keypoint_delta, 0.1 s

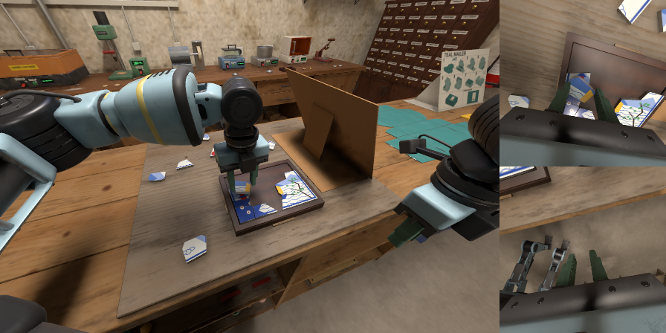R 272 284 140, 1 100 0, 94 0 34, 25. L -18 315 295, -1 100 1, 93 1 38, 45. Base. Head 10 41. Camera 387, 0 66 75, 100 0 0

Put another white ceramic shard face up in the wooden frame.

R500500500499499500499499500 L549502503486499511518500494 B500500500
